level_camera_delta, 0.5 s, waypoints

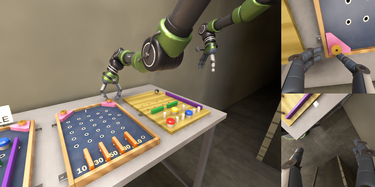R 419 150 837, 0 100 0, -5 0 100, 126, tips 0 -75 146, 12 74 147, -12 74 147. L -165 295 703, 0 100 0, -94 0 -35, 38, tips 0 31 146, 12 -25 147, -12 -25 146. Base. Camera 336, 0 36 93, 100 0 0

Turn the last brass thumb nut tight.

R501500501500500500500 L526501476500500500493t500493499i500500500m500500500 B500500500
